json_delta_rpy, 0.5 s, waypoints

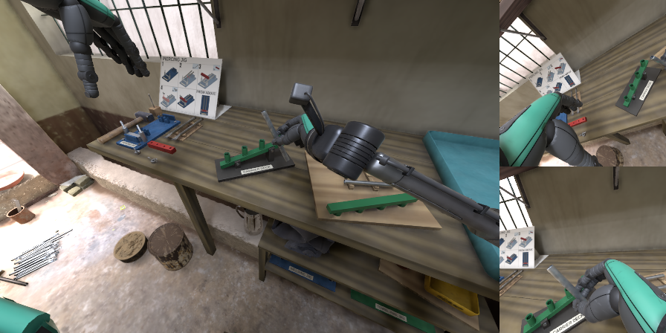R 549 33 1016, 36 67 -64, 93 -33 18, 7, tips 16 34 125, 24 57 125, 7 56 125, -10 43 56, -22 42 51. L 440 311 1181, 0 0 -100, -100 0 0, 96, tips 15 12 123, 21 -106 124, 4 -106 125, -13 -107 122, -28 -104 102. Base. Camera 164 19 1259, 73 18 -66, 20 -98 -4

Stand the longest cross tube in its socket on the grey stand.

{"right": {"position": {"x": 13.0, "y": 120.1, "z": 5.0}, "rotation": {"roll": 25.6, "pitch": -2.6, "yaw": -7.8}, "grip": 0.00, "thumb": {"thumb_x": 0.4, "thumb_y": 15.0, "thumb_z": -4.8}, "index": {"index_x": -1.1, "index_y": -5.9, "index_z": -2.0}, "middle": {"middle_x": -0.9, "middle_y": -8.5, "middle_z": -3.6}, "ring": {"ring_x": 0.3, "ring_y": -0.5, "ring_z": 0.1}, "little": {"little_x": 0.4, "little_y": 0.0, "little_z": 0.1}}, "left": {"position": {"x": -0.4, "y": 0.2, "z": -0.3}}}
